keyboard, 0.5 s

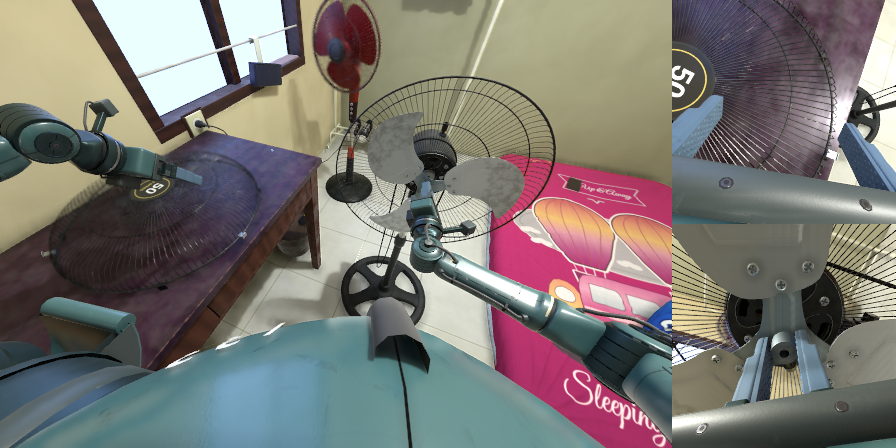R 244 398 468, 27 -2 96, 48 87 -12, 23. L -367 314 414, 14 79 59, 98 -4 -19, 110. Base. Head 11 49. Camera 1245, 0 75 66, 100 0 0

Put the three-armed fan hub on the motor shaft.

R> d3 w11 x10
